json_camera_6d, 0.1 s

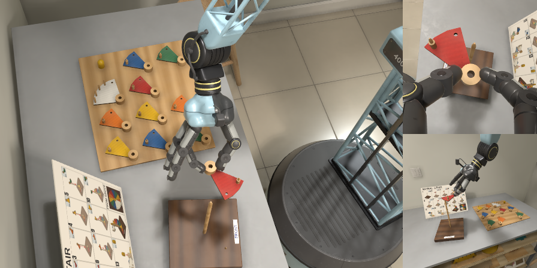R 23 70 1225, 4 94 34, -98 11 -18, 22, tips 0 -22 175, 30 99 175, 0 23 177, -30 99 175. Camera 1433, 6 -47 -88
{"arm": {"position": [0.023, 0.070, 1.225], "rotation": [0.207, 0.328, -0.922, -0.977, 0.111, -0.180], "gripper": 0.022, "thumb": [0.000, -0.022, 0.175], "index": [0.030, 0.099, 0.175], "middle": [0.000, 0.023, 0.177], "ring": [-0.030, 0.099, 0.175]}}

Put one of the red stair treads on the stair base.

{"arm": {"position": [0.021, 0.082, 1.221], "rotation": [0.341, 0.288, -0.895, -0.924, 0.280, -0.262], "gripper": 0.007, "thumb": [0.000, -0.011, 0.171], "index": [0.030, 0.099, 0.175], "middle": [0.000, 0.004, 0.170], "ring": [-0.030, 0.099, 0.175]}}
